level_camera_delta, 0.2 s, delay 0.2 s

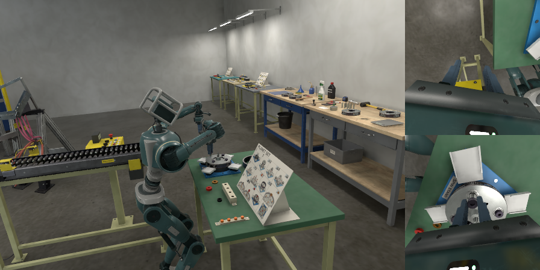R 4 699 1852, -1 100 0, 52 0 86, 21. L -65 618 2155, 0 100 0, -19 0 -98, 50. Base. Camera 819, -2 29 96, 100 8 0

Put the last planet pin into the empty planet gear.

R500525500500500500479 L500500500 B500500500
